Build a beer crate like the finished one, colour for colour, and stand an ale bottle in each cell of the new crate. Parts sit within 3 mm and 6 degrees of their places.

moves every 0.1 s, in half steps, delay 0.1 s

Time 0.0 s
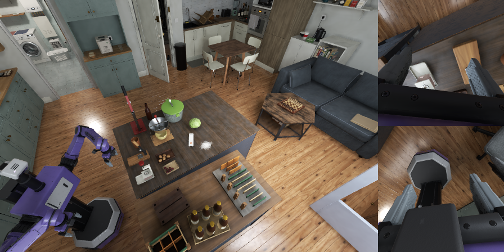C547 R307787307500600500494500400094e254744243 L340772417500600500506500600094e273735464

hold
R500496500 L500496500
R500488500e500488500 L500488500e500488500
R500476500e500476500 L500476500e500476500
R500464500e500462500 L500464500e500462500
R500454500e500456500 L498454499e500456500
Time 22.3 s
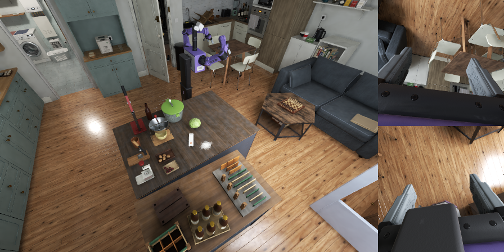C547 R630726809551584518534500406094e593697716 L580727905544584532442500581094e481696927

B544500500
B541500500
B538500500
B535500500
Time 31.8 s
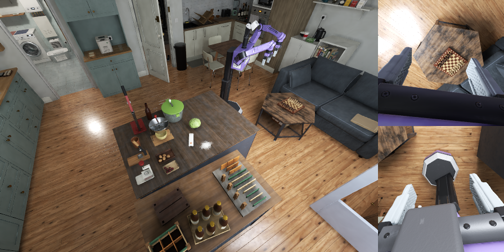C547 R724728716500600500421500438094e644693700 L775728776500600500552500585094e737666850

B500500447
R497500498 B500500438
B500500432
R497500501 L497498501500502500500 B500500427
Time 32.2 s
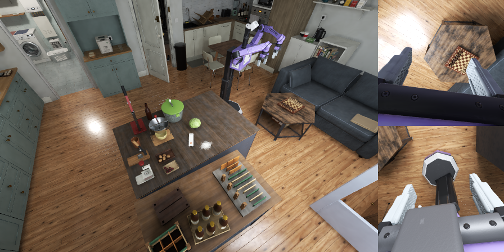C547 R708728709500600500413500451094e626693705 L767728760500600500565500576094e741666840

B500500423
B499500420
L498500499 B499500420
B500500422
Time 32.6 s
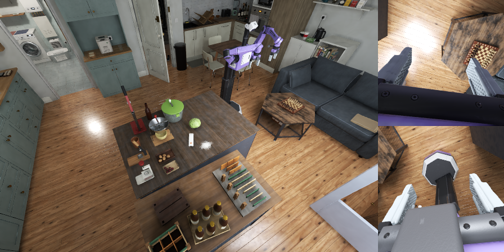C547 R682728704500600500404500471094e601693718 L751728740500600500581500559094e743666824

B500500426
B500500431
L503500502 B500500438
B500500447
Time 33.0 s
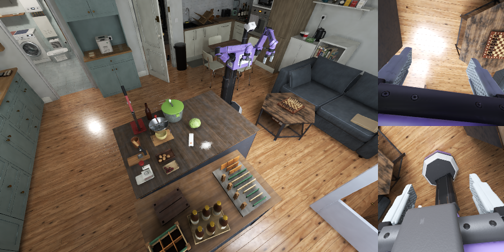C547 R655728704500600500400500493094e580693735 L731728724500600500592500540094e742666807

B499500457
L503500502 B499500468
R504498500 B500500479
B500500491
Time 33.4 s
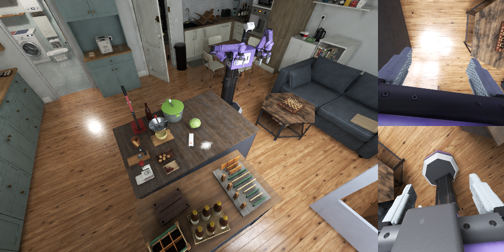C547 R640728707500600500400500507094e570693748 L718728717500600500596500527094e740666798

R506500499 L506500499500498500500 B502500498
B507500502
B514500503
B520500504
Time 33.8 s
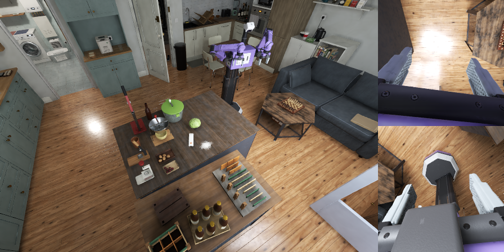C547 R639727707500600499400500508094e569693749 L717727715500600500596500526094e740666795

B525500505
B530500507
L501502498 B536500508
B541500508
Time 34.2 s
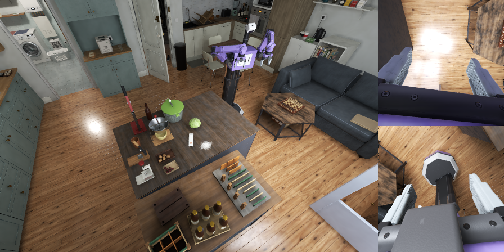C547 R642728697500600500400500507094e572693738 L720727706500600500596500527094e743666786

B546500508
B550500508
B555501509
B559501509
